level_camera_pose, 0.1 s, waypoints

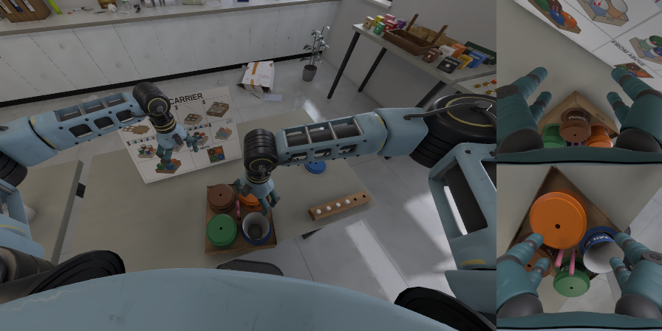R 23 484 208, 0 100 -1, 73 0 -69, 88, tips 19 -52 131, 19 52 131, -19 51 131, -19 -51 131. L -236 480 364, 0 100 0, 63 0 77, 79, tips 19 48 131, 19 -47 131, -19 -48 131, -19 48 131. Base. Head 6 56. Camera 631, 0 83 55, 100 0 0
R506621302500600499573500431088t500500500i500500500m500500500r500500500 L441620341500600500563500577079t500500500i500500500m500500500r500500500 B500500500 E500500

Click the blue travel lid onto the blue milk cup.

R519622313500600500566500425088 Li500499500m500499500 E499500
